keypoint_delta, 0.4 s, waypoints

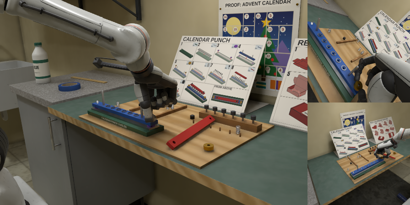R -21 317 899, 2 100 3, 42 -4 91, 2, tips 10 49 154, 38 82 157, 9 63 99, -14 58 88, -30 58 79. Base. Camera 1229, -1 28 96, 100 5 0

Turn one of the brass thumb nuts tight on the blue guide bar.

R500500500502500504499501496t506505499i496494498m500500500r500500500l500500500 B500500500
